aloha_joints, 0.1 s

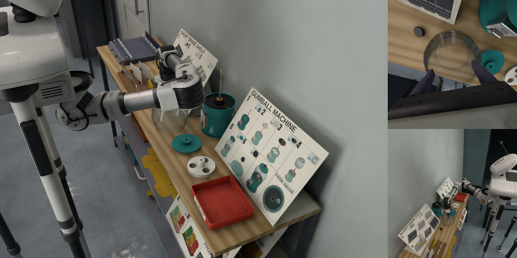R joints 33 102 -91 118 -80 83 52, 622 192 127, 0 -1 -100, 54 -84 1, 89. Torso joints 680. Camera 197 -963 909, 34 72 -60, 91 -42 0
[0.568, 1.785, -1.593, 2.062, -1.392, 1.457, 0.912, 0.81, 0.680]

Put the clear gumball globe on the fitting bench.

[0.568, 1.784, -1.596, 2.066, -1.395, 1.454, 0.916, 0.72, 0.680]
